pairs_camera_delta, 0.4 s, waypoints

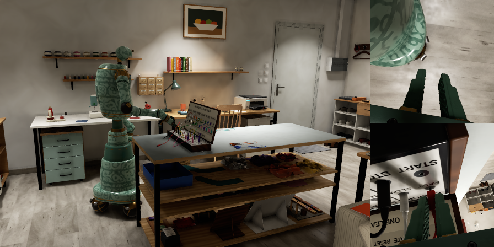R -63 34 2496, 72 56 41, -37 -19 91, 10. L -602 243 3040, -19 97 14, -28 -19 94, 20. Base. Camera 1404, 1 -98 -20

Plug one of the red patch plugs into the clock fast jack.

R: position x=+1 y=+2 z=+1 rotation rx=-0.2 ry=-0.1 rz=+0.9 grip=-10 | L: position x=+0 y=+0 z=+0 rotation rx=+0.0 ry=+0.0 rz=+0.1 | base forward=+0 left=+0 turn_left=+0.0
